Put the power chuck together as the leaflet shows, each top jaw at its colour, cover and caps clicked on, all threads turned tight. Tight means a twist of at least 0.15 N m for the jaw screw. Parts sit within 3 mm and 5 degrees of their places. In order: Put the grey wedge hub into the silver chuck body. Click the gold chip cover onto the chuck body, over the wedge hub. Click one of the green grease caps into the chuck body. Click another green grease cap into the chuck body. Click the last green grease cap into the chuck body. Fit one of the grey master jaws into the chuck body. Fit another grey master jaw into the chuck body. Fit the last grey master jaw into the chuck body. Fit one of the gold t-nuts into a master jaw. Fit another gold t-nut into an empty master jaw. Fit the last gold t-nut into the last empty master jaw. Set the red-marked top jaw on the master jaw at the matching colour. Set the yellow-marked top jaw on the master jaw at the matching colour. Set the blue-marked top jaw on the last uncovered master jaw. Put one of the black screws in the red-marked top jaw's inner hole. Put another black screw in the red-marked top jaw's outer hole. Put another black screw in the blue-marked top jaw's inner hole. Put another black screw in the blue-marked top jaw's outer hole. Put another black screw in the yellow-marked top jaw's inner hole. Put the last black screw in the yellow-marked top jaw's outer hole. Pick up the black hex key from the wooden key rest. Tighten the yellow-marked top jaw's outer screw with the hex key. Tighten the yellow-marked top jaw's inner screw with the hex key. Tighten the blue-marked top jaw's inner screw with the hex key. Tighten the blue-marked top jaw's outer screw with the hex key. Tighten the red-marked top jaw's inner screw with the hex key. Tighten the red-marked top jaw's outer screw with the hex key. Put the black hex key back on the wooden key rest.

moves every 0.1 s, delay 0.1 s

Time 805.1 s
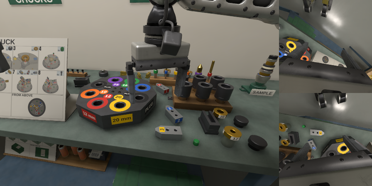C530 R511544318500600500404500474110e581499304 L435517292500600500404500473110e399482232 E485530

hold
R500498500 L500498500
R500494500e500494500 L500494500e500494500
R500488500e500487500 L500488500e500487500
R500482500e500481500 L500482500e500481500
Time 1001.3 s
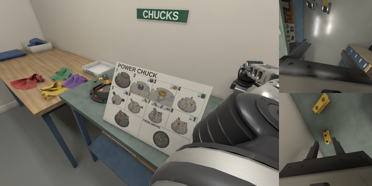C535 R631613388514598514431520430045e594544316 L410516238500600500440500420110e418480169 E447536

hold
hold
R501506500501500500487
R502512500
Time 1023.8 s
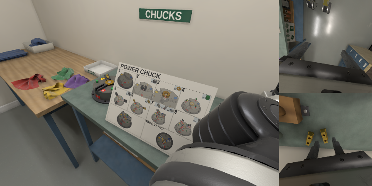C535 R652613366507597523404500527042e601549300 L410515238500600500440500420110e418480169 E447536

R501510500
R501512500
R501510500
R500506500
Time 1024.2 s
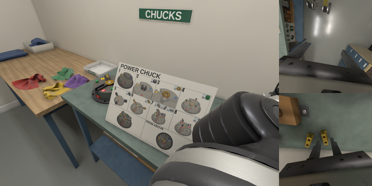C535 R652617366507597523404500527032e600551302 L410515238500600500440500420110e418480169 E447536

R500502500
hold
R500500500500500500468
R500500500
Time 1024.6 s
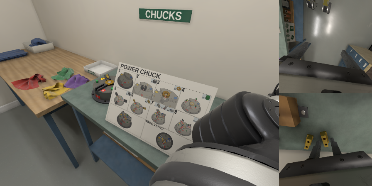C535 R652618366507597523404500527032e600551302 L410515238500600500440500420110e418480169 E447536

hold
hold
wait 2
R498489501500499500500
R493480503499496500500
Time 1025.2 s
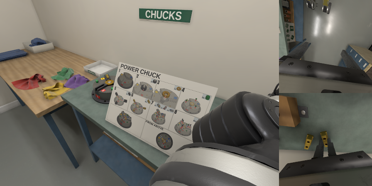C535 R652618366507597523404500527014e600551302 L410515238500600500440500420110e418480169 E447536

R476478508498488498500
R457483514496480497500
R444488517495474497500e505494493
R439492518494471497500e501496501
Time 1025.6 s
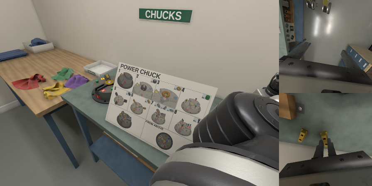C535 R642611369506598521401504511014e603547297 L410515238500600500440500420110e417480169 E447536

R438491518494470498500e499493507
R438489517494469498500e497492512
R437487516495469499500e496492515
R437487515496470499500e494494519
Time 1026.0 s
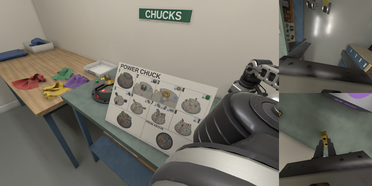C535 R616607377502599513406507467014e602544299 L410515238500600500440500420110e418480169 E447536

R437487514496470500500e492495522
R438487513496470500500e490493525
R441488511496472500500e488495526
R446488509496474501500
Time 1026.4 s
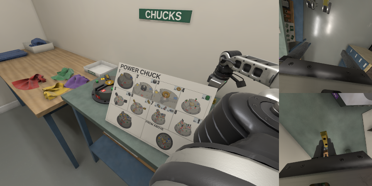C535 R586601383498600506434504425014e598541310 L410516238500600500440500420110e418480169 E447536

R459491507497480501500
R474495504499487501500
R487497502500494501500
hold
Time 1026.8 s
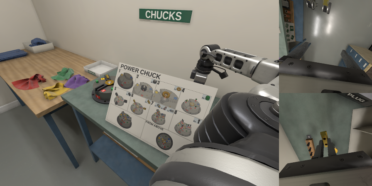C535 R571598385497600502455500411014e595539315 L410516238500600500440500420110e418480169 E447536

hold
hold
B505500500
B518500500
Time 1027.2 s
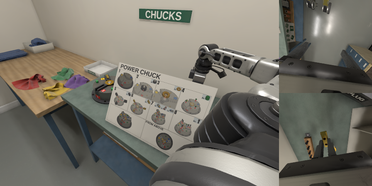C535 R570598386496600502456500410014e594539316 L410516238500600500440500420110e417480169 E447536

B533500500
B543500499
B543500499
B533500500
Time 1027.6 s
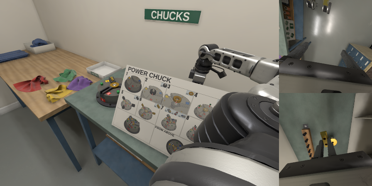C535 R570598385496600502456500410014e595539316 L410516238500600500440500420110e418480169 E447536

B516500500
B511500500
B520500500
B535500500
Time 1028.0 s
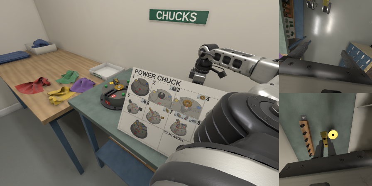C535 R570598386496600502456500410014e594539316 L410515238500600500440500420110e417480169 E447536

B544500500
B542500500
B530500500
hold
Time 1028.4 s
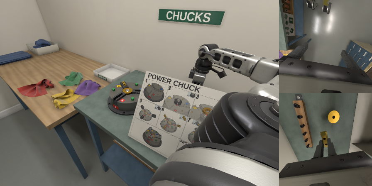C535 R570598385496600502456500410014e597539314 L410516238500600500440500420110e419480168 E447536

hold
hold
hold
hold
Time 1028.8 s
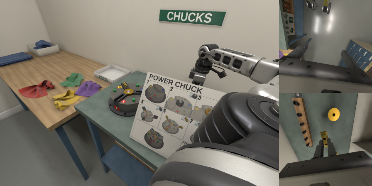C535 R570598386496600502456500410014e594539316 L410516238500600500440500420110e417480169 E447536

hold
hold
hold
hold
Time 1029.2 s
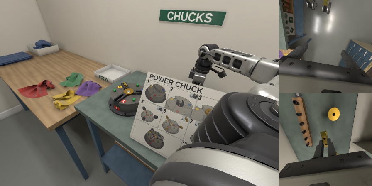C535 R570598386496600502456500410014e594539316 L410516238500600500440500420110e417480169 E447536

R490498503500497500500
R479497506499492500500
R464496510498487501500
R452495513498483501500
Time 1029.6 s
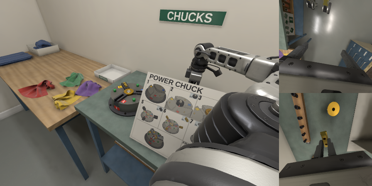C535 R564597387496600501463499407014e593539318 L410516238500600500440500420110e417480169 E447536

R444494512498480502500
R440494509498478502500
R438493506499477503500
R437493503499477503500
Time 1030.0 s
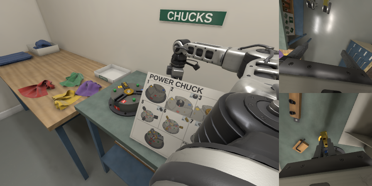C535 R540595392493600496493495400014e582536331 L410516238500600500440500420110e417480169 E447536

R438494500499478503500
R438495496499478503500
R438496493499477504500e464493518
R439498490499477504500e462493516
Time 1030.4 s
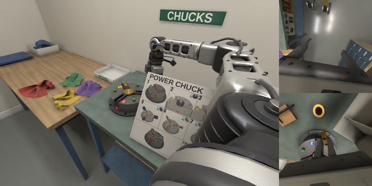C535 R513593391491599492527494404014e567534340 L410516238500600500440500420110e417480169 E447536

R439499485499478505500e465496513
R440500481499478505500e465498511
R442501478499478505500e465498509
R443502476499479505500e464498507
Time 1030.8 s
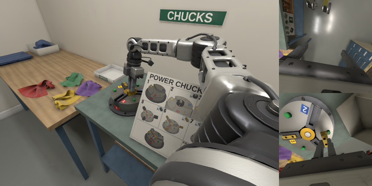C535 R487593384488598486557495418014e551531346 L410516238500600500440500420110e417480169 E447536

R445506474500480505500
R451510474500482505500
R468519481500487503500
R486524492500494502500
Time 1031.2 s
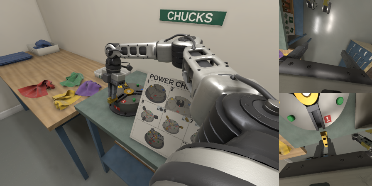C535 R465596373486597482578500438014e537532349 L410516238500600500440500420110e418480169 E447536

R500519502500498501500
R506508507
R505501506
hold
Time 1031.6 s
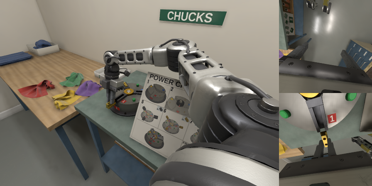C535 R465603374486597482580500441014e533535349 L410516238500600500440500420110e417480169 E447536

hold
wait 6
R501500502499500500500
R502500503
R503500503
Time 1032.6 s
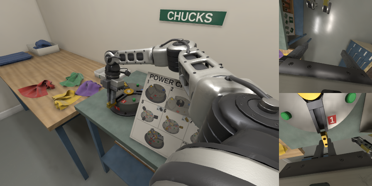C535 R465603374486597481580500440014e533535349 L410516238500600500440500420110e418480169 E447536

R503499504
R503499504
R502500503
hold
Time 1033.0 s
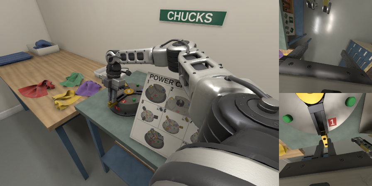C535 R466603375486597480580500441014e533535349 L410516238500600500440500420110e418480169 E447536

hold
hold
R501501502
hold
R502500501
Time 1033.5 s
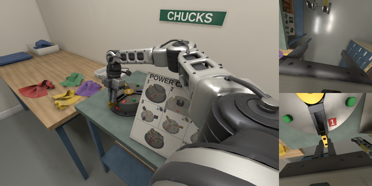C535 R466603376486597480580500441014e533535349 L410516238500600500440500420110e418480169 E447536

hold
R500498499
R500498500
R499497501
hold
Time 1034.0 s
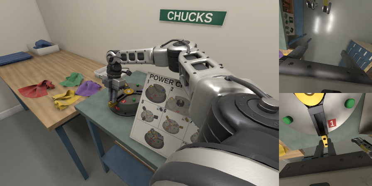C535 R466603376486597481580500440014e534535349 L410516238500600500440500420110e418480169 E447536

R498498501
R498499501
R499500500
hold
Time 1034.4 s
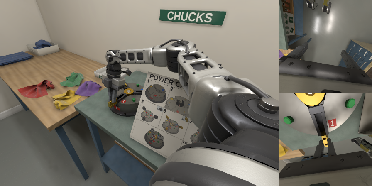C535 R466603376487597480580499440014e533535349 L410516238500600500440500420110e417480169 E447536

R500500500
hold
hold
R504500505
R507500510
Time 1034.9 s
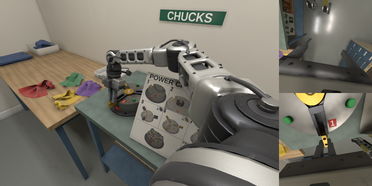C535 R466603376486597481580500440014e533535349 L410516238500600500440500420110e417480169 E447536

R510499513
R510499513
R510499514
R510499514
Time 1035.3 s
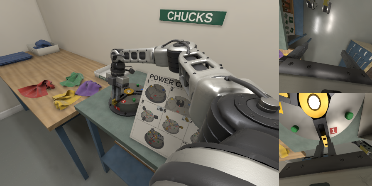C535 R470603381486597481580500440014e534536349 L410516238500600500440500420110e418480169 E447536

R509499512
R508499511
R506499508
R504499506
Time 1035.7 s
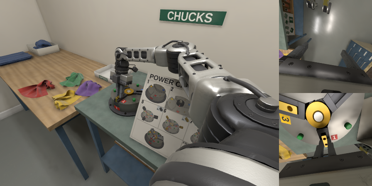C535 R474603387486597481580500440014e533536349 L410516238500600500440500420110e417480169 E447536

R502499503
hold
hold
R501500501500500500510
R501500501500500500508
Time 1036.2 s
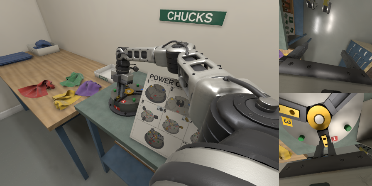C535 R475603387486597480580499440014e533536349 L410516238500600500440500420110e417480169 E447536

hold
R500500500
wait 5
R501500499
hold
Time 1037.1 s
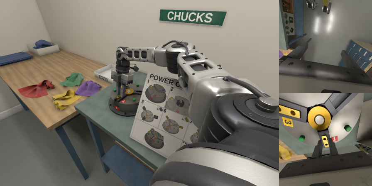C535 R475603388486597480580499441022e533536349 L410516238500600500440500420110e418480169 E447536

hold
hold
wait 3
R500491500
R502483500501499500503
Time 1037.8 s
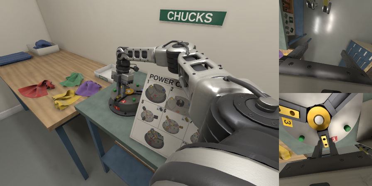C535 R475602387486597480580499441022e534536349 L410516238500600500440500420110e418480169 E447536

R513485501502493501500
R528493502503485502506
R545499503505477502500
R555501503507471502506
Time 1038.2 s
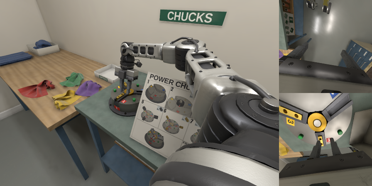C535 R483598388487598482588503453031e540534349 L410516238500600500440500420110e418480169 E447536

R560502503507468503500
R561502502506467502505
R561502501506466501500
R560502501505466501500
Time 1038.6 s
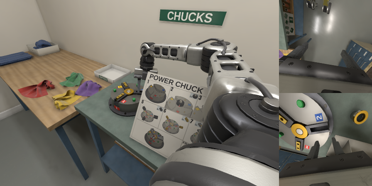C535 R509599389491599487600509499042e559534344 L410516238500600500440500420110e417480169 E447536

R560503500505466501500
R560503499505466500500
R555502498504468500500
R548502498503472500503
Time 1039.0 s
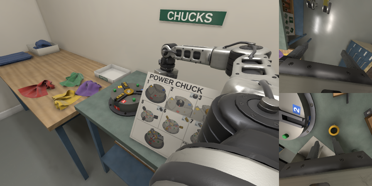C535 R535600389495600492588508548042e575535336 L410516238500600500440500420110e417480169 E447536

R536502498503479500500
R524501499502486499500e511504490 Le500500499
R511500500
R503500501500498500500
